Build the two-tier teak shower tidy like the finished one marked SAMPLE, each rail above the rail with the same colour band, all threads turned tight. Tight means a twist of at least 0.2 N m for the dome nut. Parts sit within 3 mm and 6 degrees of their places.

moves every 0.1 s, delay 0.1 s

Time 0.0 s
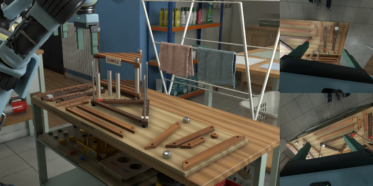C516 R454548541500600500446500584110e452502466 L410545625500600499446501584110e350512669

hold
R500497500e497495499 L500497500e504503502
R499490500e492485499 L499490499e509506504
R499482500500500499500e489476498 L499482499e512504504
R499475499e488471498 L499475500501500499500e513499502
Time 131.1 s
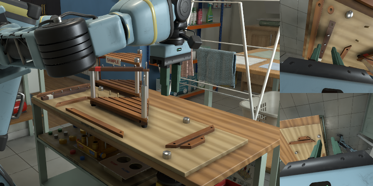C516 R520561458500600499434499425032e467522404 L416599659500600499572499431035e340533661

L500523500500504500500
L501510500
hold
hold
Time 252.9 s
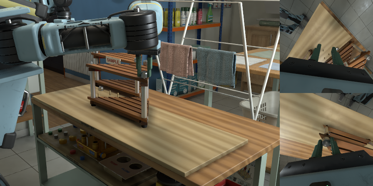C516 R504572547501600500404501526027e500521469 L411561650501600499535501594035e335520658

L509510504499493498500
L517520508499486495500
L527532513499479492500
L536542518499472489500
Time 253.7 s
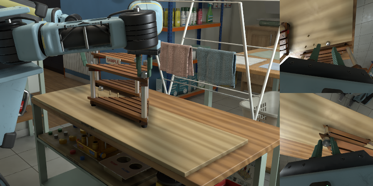C516 R504572547501600500404501526027e500521469 L433587661522597506473500596038e343526660

L536546521505469489500
L531538519506474491500
L521528512505483494500
L511519506503492496500
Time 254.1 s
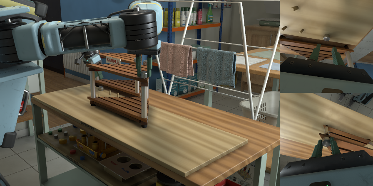C516 R504572547501600500404501526027e500521469 L448606670529593524436500577038e356534660

L504510503501497498500
hold
hold
hold
hold
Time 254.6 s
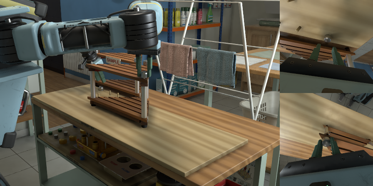C516 R504572547501600500404501526027e500521469 L449610671530592527432501574038e359537659

L500513500e503502500
L501525500500500499500e505507499
L501527500e505510499
L500521501
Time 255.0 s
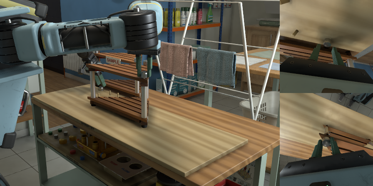C516 R504572547501600500404501526027e500521469 L449616671531591527432501574038e360538659

L500512500
hold
L500500500
L500500500500500500462
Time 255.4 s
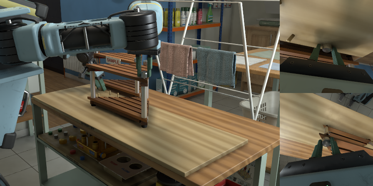C516 R504572547501600500404501526027e500522469 L450621671531591527432501573038e362541658

hold
hold
hold
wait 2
L500489498500501500500
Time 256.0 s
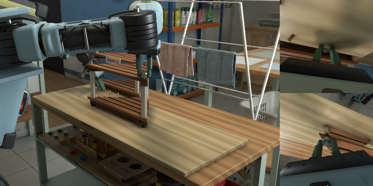C516 R504572547501600500404501526027e500522469 L449621671531591527432502573026e361541658

L500477494500503500500
L501470483500509500500
L501467471500515501500
L501461463500518501500
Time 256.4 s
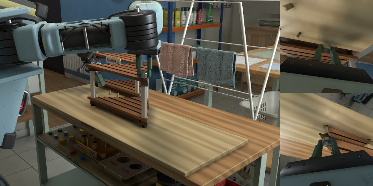C516 R504572547501600500404501526027e500522469 L450612667533591525437502578026e359538659

L502456458500520500500e493480501
L501454457500520500500
L501454457499519501500
L501455457499519501500
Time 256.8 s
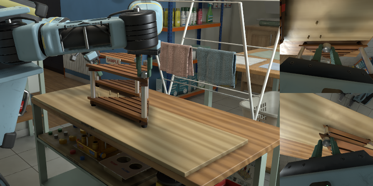C516 R504572547501600500404501526027e500521469 L450593650539591515462501593026e355530660

L501454457500519500500
L501454457500519500500e507479498
L501455457499519501500e511479497
L500464456499520501500e513482496
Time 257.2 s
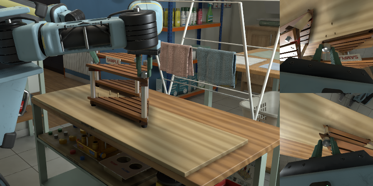C516 R504572547501600500404501526027e500521469 L450573631541591504490500600026e356522659

L500474456500521500500
L500488460500520500500
L500500468499517500500
L501509481499510500500
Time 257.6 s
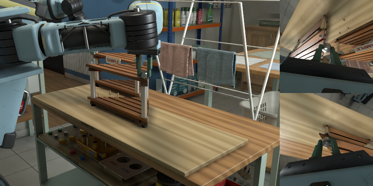C516 R504572547501600500404501526027e500521469 L449562612540591491520500598026e362516658

L500513492500504500500
L500509498
hold
hold
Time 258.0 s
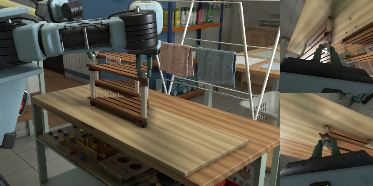C516 R504572547501600500404501526027e500521469 L449566607539591487530501595026e364518658

hold
L500501500
hold
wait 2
L498502501499500500500
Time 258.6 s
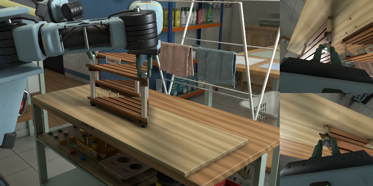C516 R504572547501600500404501526027e500521469 L449566607539591487530501595026e364518658

L496504502
L497506502
L499508501
L500508500
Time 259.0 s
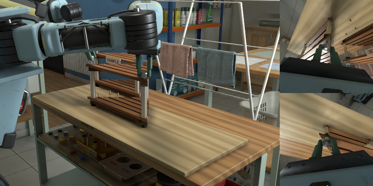C516 R504572547501600500404501526027e500521469 L448568608539591486530502595026e363520658

L500506500
L500506500
L500507500
hold
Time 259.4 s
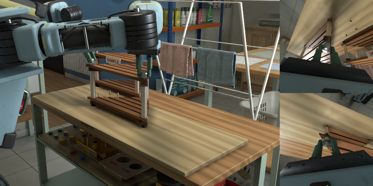C516 R504572547501600500404501526027e500521469 L448571608539591486530502595026e363521658

L500502500
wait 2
L500502500500500501510
L500502500500500501508
hold
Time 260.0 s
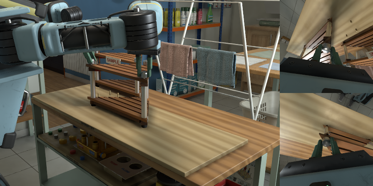C516 R504572547501600500404501526027e500521469 L448572608538591486530502595035e363521658

hold
L500500500501500503500
L500500501503500509500
L500501501505500516500e529485491
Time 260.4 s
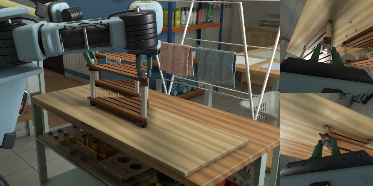C516 R504572547501600500404501526027e500521469 L448572608535593487530502595034e364521658

L499501500507500522500
L498499500507500522500
L498499501506501517500
L499500501504501510466
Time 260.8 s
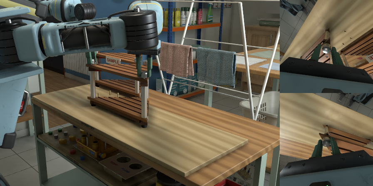C516 R504572547501600500404501526027e500521469 L447572608506600496530502595034e378515653

L500500500501500504500
L500500500
hold
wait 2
R500503500500524500500 L500500500500523500500
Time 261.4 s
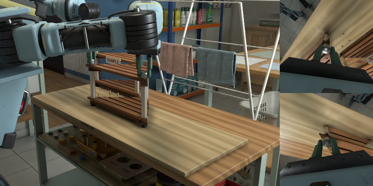C516 R504572547501600500404501526027e500521469 L447572608500600499530501595026e383514651

R500503500500549501500 L500500500500546500500e501503500
R500503500500558501500 L500501500500553500500
R500503501500558501500e500497500 L500501500500553500500
R500503501501559501500 L500501501500554500500e500505501
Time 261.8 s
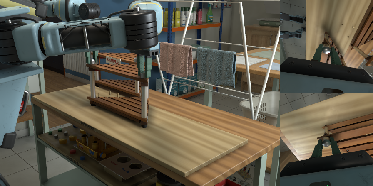C516 R504572547502600500442501582027e500521469 L447572608500600499581501558026e383515651

R500503501501559500500 L501501501500554499500
R500503501501558501500 L501501501500554499500
R500502501501558501500 L501501501500555499500e500504501
R500502501501558501500 L501501501500554499500
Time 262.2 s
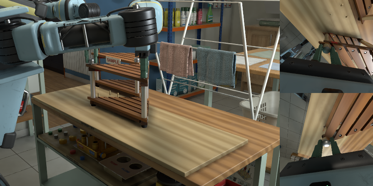C516 R504572546501600500526500597027e500519469 L447572608500600498598500480026e383518652

R500502501501559501500e499494500 L501501501500554499500
R500502502501559501500 L501501500500555499500
R500502502501558500500 L502502500500554499500
R500502502501558500500 L502502500500554499500e501503500
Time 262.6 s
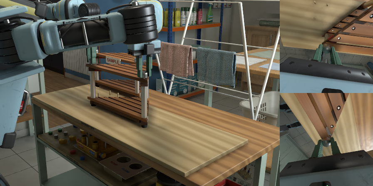C516 R504572546501600500591499541027e500518469 L446572608500600499552499414026e383520652

R500502502501559501500 L502502500499555499500
R500502502501558501500 L502502500499554500500
R500502502501559501500e499494501 L502502500500551500500
R500502502501559501500 L502502499500532499500
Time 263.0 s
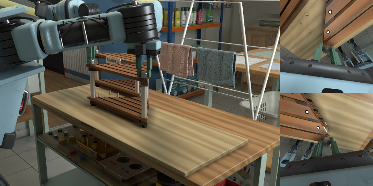C516 R503572546501600500590499456027e500517469 L446572608499600499473499404026e384522652

R500502502501559501500
R501501502501558501500
R501501502501558501500
R501501502501558500500e499494501
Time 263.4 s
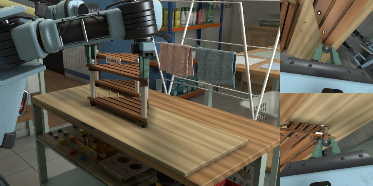C516 R503572546501600499523499403027e499515469 L447572608500600499455499411026e384522652

R501501502501559500500
R501501502501560501500
R501501501501559501500
R501501501501558500500e499494500
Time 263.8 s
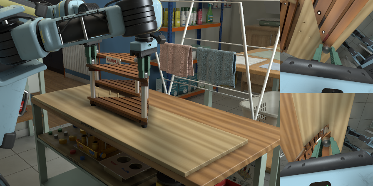C516 R503572546501600499439500421027e499513469 L447572608500600499455499411026e384522652

R500501501501554500500 Le500498500
R500501501501534500500
R500501501501512500500
R500501501501502500500
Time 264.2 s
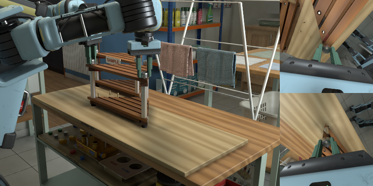C516 R503572546502600499404501472027e499511469 L447572608500600499455499411026e383522652

hold
R500501501500496500510 L502502499499496500510
R500501501500476500507 L502502499499476500507
R501501501500454500500 L501501499500455500500
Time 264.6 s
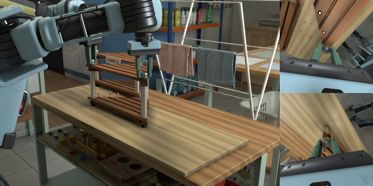C516 R503573547501600499406501467036e499511469 L447572608500600498461498408036e384522652

R500499500500445499500 L500500500500445500500e498493500
R500499499500443499500 L500500500500443500500
R500500499500443499500 L500499500500443500500
R500501500499444500500e501504501 L500500500500444501500
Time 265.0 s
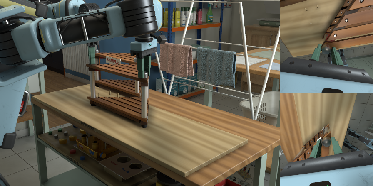C516 R504572547501600500460501408034e499513469 L447572608500600499541499409033e383520652

R500500500499444500500 L500500500500444501500e500494499
R500500500500444499500 L500500500500444500500
R500500500500443499500 L500500500500443500500
R500501500499444499500 L499501500500443501500e499495500
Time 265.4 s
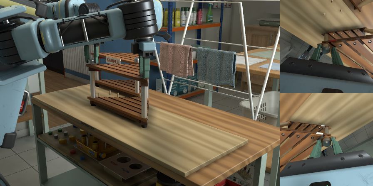C516 R503572547501600500543499410034e499515469 L447572608500600499596499471033e383518652

R501500500500444500500e500501499 L500500500500444501500
R500500500500443500500 L500500500500444500500
R500500500500444499500 L500500500500444500500
R499501500499444499500 L500501500500444501500e501495499
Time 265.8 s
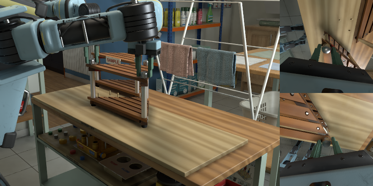C516 R504572547501600500596499473034e500516469 L447572608500600499585501553033e383516651

R500500500499444499500 L500500500500444500500
R500500500500444500500e500501500 L500499500500444500500e499493499
R500499500500444500500 L500499500500444500500
R500499500500444499500 L500500500500444500500
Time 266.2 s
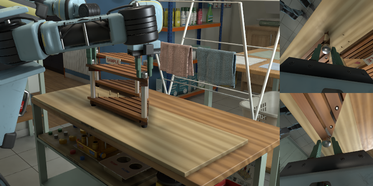C516 R503572547501600500583499555034e500518469 L447572608500600499516501599033e383514651

R500501500499444499500 L500501500499444501500e500495499
R500500500499444500500 L500499500499444500500
R500500500499444500500e500501500 L500499500500444500500e499491498
R500500500500444500500 L500500501500444500500
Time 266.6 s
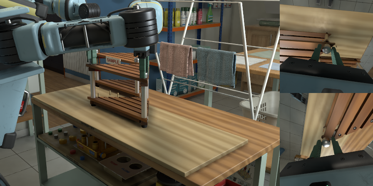C516 R503572547501600500514500599034e500520469 L447572608500600498436501577033e383511651

R500500500500443499500 L500500500500443500500
R501501500499444499500 L500501500500444501500e500492498
R500500500499447500467 L500499500500447501467
R500500500500481500500e500498500 L500499500500481500500
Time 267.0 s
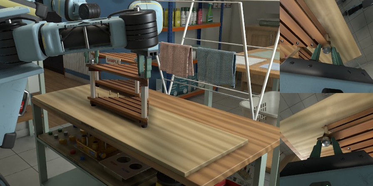C516 R504572547502600500435501576034e500521469 L447572608499600499400500503031e383508650

R500499500501525500500 L501499499500525499500
R500500501501550500500 L501499499500550499500e500507502
R500500501500555501500 L501500499499555499500
R500500501501555501500 L501500499499556499500e500504501
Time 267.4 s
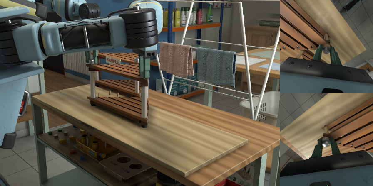C516 R504572546502600500466501594026e500520469 L447572608499600499408500538025e383509650

R499500501501555500500 L501500499500556499500
R499500501501555500500 L501500499500556499500
R499500501501555501500e499494500 L500500500499556500500
R499500501501555501500 L500500500500555500500
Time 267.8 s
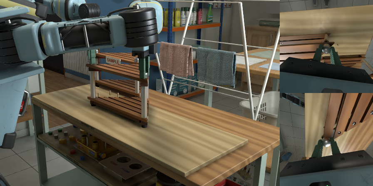C516 R504572546502600499547500588026e500520469 L447572608500600499467501594025e383512651

R500500502501555500500 L500500500500555499500
R500500502501555500500 L500500500499555500500e499505502
R500500502501555500500 L500500500500555500500
R500500502501555500500 L500500500500555500500
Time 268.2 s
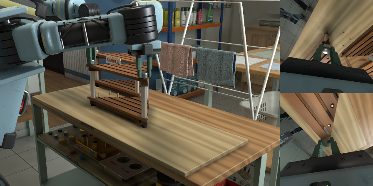C516 R504572546501600499597499524026e500518469 L447572608500600499547501588025e383514651

R500500502501555500500e499495499 L501500500500555500500e501504501
R500500502502556500500 L501500500500556500500
R500500502501555500500 L501500500500555499500
R500500502501554500500 L501500500500554499500e499504501
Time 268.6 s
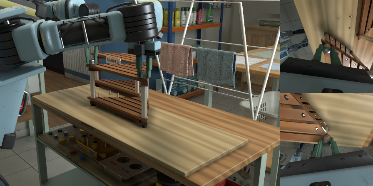C516 R503572546501600499583499444026e500517469 L447572608499600499597501524025e383517652

R500500502501555500500 L501500500500555500500
R500500502501555501500e499495500 L501500500500555500500
R500500502501555501500 L501500500499555499500
R501500502501555500500 L501500500499555499500e499504501
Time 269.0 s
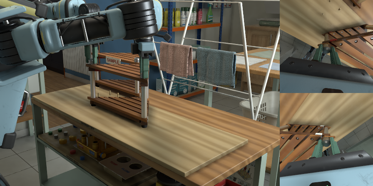C516 R503572546501600499516499401026e500515469 L447572608499600499583500445025e383519652

R501500502501555500500 L501500500500555499500
R501500501501555500500 L501500500500554499500e500502500
R500500501502554500500 L501500500499554500500
R500500501502555500500e499494500 L501500500500555500500
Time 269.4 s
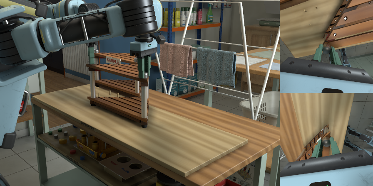C516 R503573546501600499437500422026e499513469 L447572608500600499515499401025e383520652

R500500501501554501500 L502500500500553499500e501503500
R500500501501536501500 L502500500499536499500
R500500501501514500500 L501500499499515500500
L501501499
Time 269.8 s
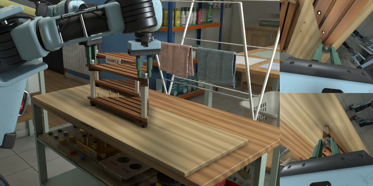C516 R504573546501600500403501474026e499511469 L447572608500600499454499411025e384522652

hold
R500500501500498500510 L501500499500498500510
R500500501500480500508 L501500499500480500508
R500500500500458500500 L501500499500458500500e499497500
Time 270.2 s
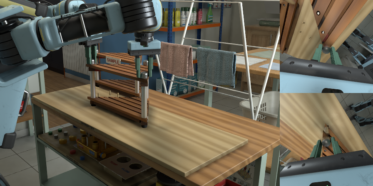C516 R503573547501600500404501471036e499511469 L447572608499600499457499410034e384522652

R500500499500446499500 L500501500500446500500
R500500500500444499500 L500500500500444500500e499495500
R500501500499443499500 L500501501500443500500
R501500500499443499500 L500499501500443500500
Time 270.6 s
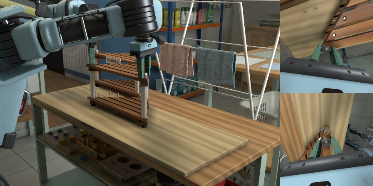C516 R503573547501600500454501411034e499513469 L447572608500600499535499406033e384521652

R501499500500444500500e500502499 L500499500500444500500e499494500
R500500499500444500500 L500500499500443500500
R500500499500444499500 L500500500500444500500e500494499
R500500500500444499500 L500500500500444500500
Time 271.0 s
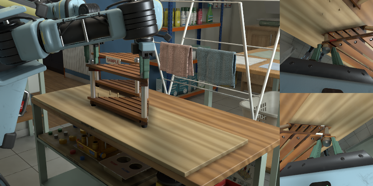C516 R503572547501600500537500407034e499515469 L447572608500600499594500465033e383519652

R500500500499444499500 L500500500500444500500
R500500500499444499500e500502501 L500500500499445501500e499495500
R500500500500444500500 L500500500499444501500
R500500500500444500500 L500499500500443500500e499493499
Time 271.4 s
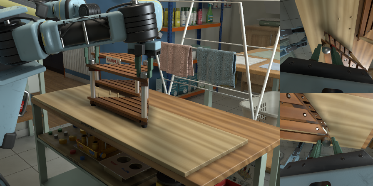C516 R504572547502600500594498467034e500517469 L447572608500600498588501547033e383517652

R500501500500444499500 L500500500500443500500
R500500501500443499500 L500500500500444500500e499493499
R500500500499443500500 L500501500500443501500
R500499500499444500500e500500501 L500499500500444501500
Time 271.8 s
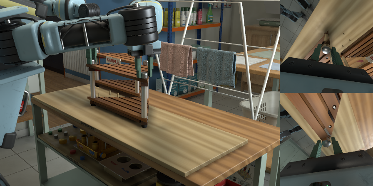C516 R504572547501600500587499550034e500519469 L447572608500600499522501598033e383514651

R500500500500444499500 L500499500500444500500
R500500500500443499500 L500500500500443500500e498491499
R500501499499444500500 L499501500500444500500
R500500500499443500500 L500500500500444500500
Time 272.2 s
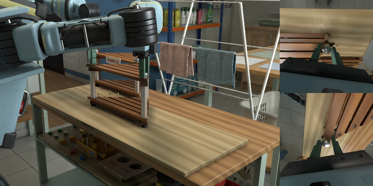C516 R504572547501600500519500598034e500520469 L447572608500600499441501580033e383511651

R500499501500444499500e500500500 L500500500499444500500e499494498
R500500500500444499500 L500500500500443500500
R500500499499445500466 L500499500500444500466
R500501499499473500500 L500500500500473500500
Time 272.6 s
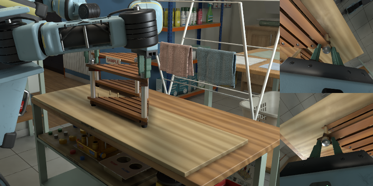C516 R503572547501600500439501579034e500520469 L447572608500600499400500508033e382508650

R500500501500519500500 L500500501500520500500e500500500
R500500501501548500500e500496500 L501500500500548500500
R500500501501556500500 L501500500500556500500
R500500501501556501500 L501500500500556500500
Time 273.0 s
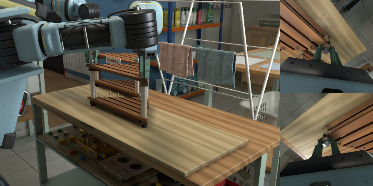C516 R504572546502600500467501594026e500521469 L447572608500600499408500538026e383509650

R500500501501556501500e499496500 L501500500500556500500e500505502
R500500501501557501500 L501500500500557499500
R500500501501556500500 L501500500500556499500
R500500501501557500500 L501500500500557500500e501506501
